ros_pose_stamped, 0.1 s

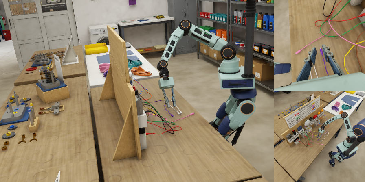R 428 319 85, -22 52 -82, 92 39 0, 28. Base. Camera 230 2095 855, 22 -91 -34, -98 -20 -10
pose: {position: {x: 0.4276, y: 0.3188, z: 0.0847}, orientation: {x: -0.529, y: -0.795, z: -0.163, w: 0.249}}
gripper: {position: 0.0276}
base: {forward: 0.0000, left: 0.0000, turn_left: 0.000}

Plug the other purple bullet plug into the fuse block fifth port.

pose: {position: {x: 0.4278, y: 0.3183, z: 0.0846}, orientation: {x: -0.529, y: -0.794, z: -0.167, w: 0.250}}
base: {forward: 0.0001, left: 0.0000, turn_left: 0.000}
